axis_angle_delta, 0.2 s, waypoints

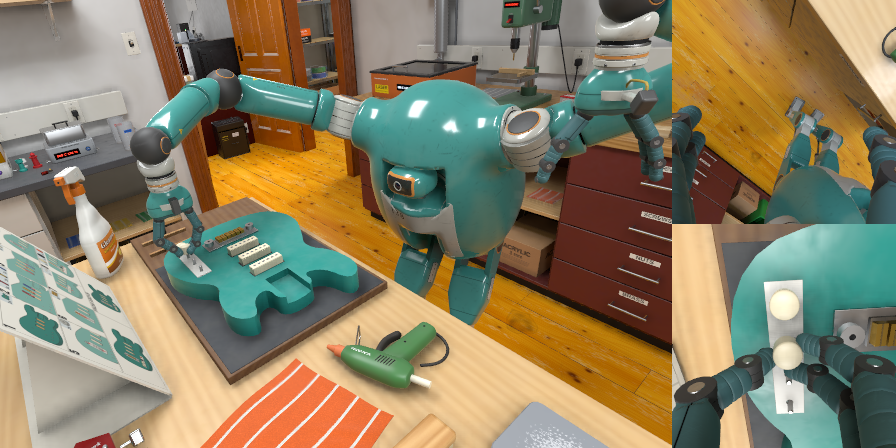R 579 -332 953, 0 -1 -100, -97 24 0, 9, tips 0 -14 145, 12 17 147, -12 7 145. L 287 380 1134, 0 1 -100, 50 -87 0, 126, tips 0 75 145, 12 -74 147, -12 -74 147. Base. Camera 959 438 1397, -67 -57 -48, -60 79 -11

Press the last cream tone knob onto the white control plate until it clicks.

right position: 0.0 0.0 1.2; rotation: 0.00 0.96 0.26 0.1; gripper: 0.0; thumb: 0.0 1.0 -0.4; index: 0.0 -1.4 -0.5; middle: 0.0 -0.4 -0.2
left position: 0.0 0.0 0.0
base: 0.0 0.0 0.0
